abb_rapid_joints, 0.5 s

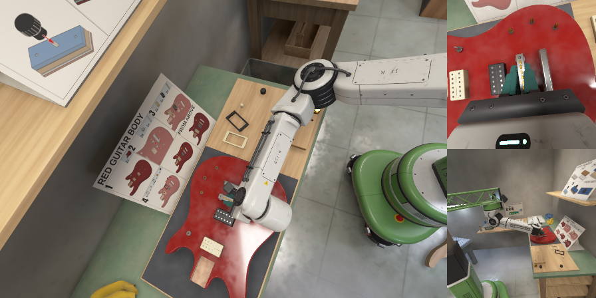R joints 36 68 -95 93 -151 86 90, 907 44 938, 55 -31 -78, -48 -88 0, 15. Torso joints 527. Base. Camera 804 160 1678, 13 -37 -92, -98 8 -18
MoveAbsJ [36.5,68.1,-95.1,93.5,-151.4,85.9,90.2], vmax, fine, tool0;
g_MoveTo 14.8;
Set_torso [527.5];
Set_base [0.0,0.0,0.0];

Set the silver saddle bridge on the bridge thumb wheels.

MoveAbsJ [36.4,68.0,-95.0,93.4,-151.5,85.9,90.5], vmax, fine, tool0;
g_MoveTo 24.8;
Set_base [0.1,0.1,0.0];
